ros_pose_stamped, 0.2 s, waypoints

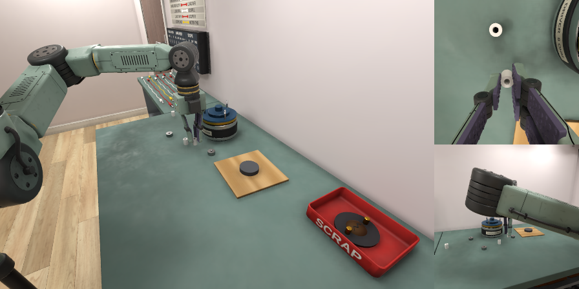R 673 21 59, 1 0 -100, 95 -30 1, 13. Base. Camera 319 -465 403, 58 61 -54, 71 -70 -4
pose: {position: {x: 0.6731, y: 0.0207, z: 0.0588}, orientation: {x: 0.806, y: 0.592, z: 0.002, w: 0.002}}
gripper: {position: 0.0133}
base: {forward: 0.0000, left: 0.0000, turn_left: 0.000}

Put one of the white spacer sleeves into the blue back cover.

pose: {position: {x: 0.6792, y: 0.0193, z: 0.1068}, orientation: {x: 0.806, y: 0.592, z: 0.001, w: 0.001}}
gripper: {position: 0.0096}
base: {forward: -0.0001, left: 0.0000, turn_left: 0.000}
